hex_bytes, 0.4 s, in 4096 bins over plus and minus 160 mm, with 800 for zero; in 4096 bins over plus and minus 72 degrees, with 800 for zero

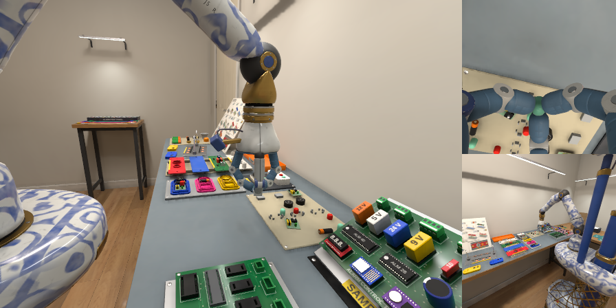R 56 191 412, 2 100 0, 1 0 100, 8, tips 0 -13 132, 10 5 132, -10 6 133. Base. Camera 265, 0 26 97, 100 -2 0

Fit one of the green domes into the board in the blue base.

C2CAE27FD80480373DFFF800800800800800800800800800800800800
